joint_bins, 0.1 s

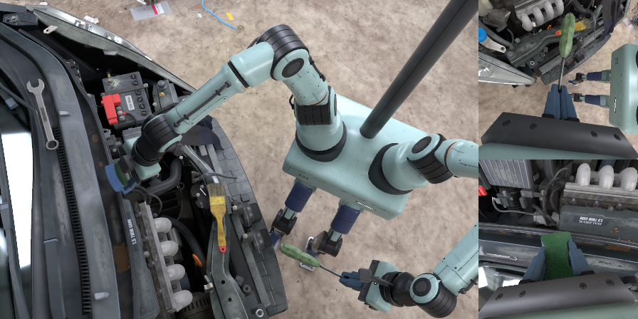R joints -18 13 -54 95 -21 36 8, 379 -523 1013, 27 -39 -88, 52 83 -21, 42. L joints -11 16 -4 103 13 59 89, 360 71 1004, -8 -50 -86, -100 3 8, 5. Torso joints 322. Camera 687 -155 1982, -45 -13 -89, -43 90 9

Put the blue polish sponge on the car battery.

136 125 128 130 128 132 108 109 128 128 128 128 128 128 128 0 128
